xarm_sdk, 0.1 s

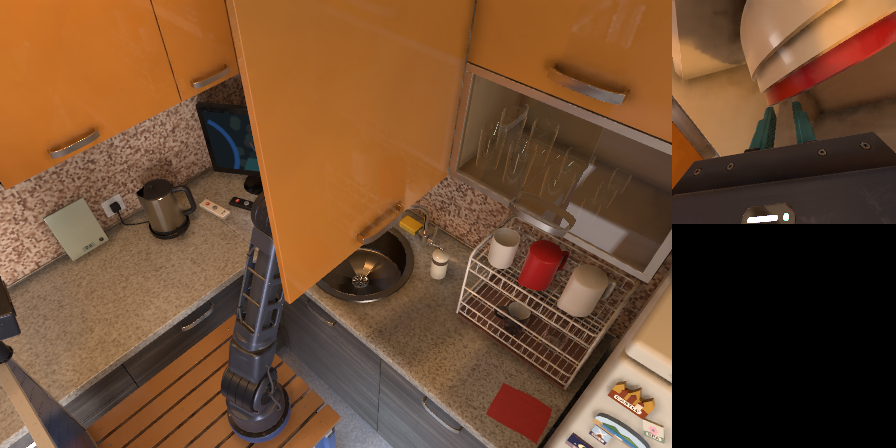R 919 -102 942, 80 -54 -26, 60 74 30, 24. Camera -116 -770 1555, 46 50 -73, 71 -71 -4
arm.set_servo_cartesian([919.1, -102.0, 942.0, 130.6, 66.7, 94.2])
arm.set_gripper_position(187)

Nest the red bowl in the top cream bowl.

arm.set_servo_cartesian([884.8, -73.3, 954.3, 126.3, 68.3, 90.2])
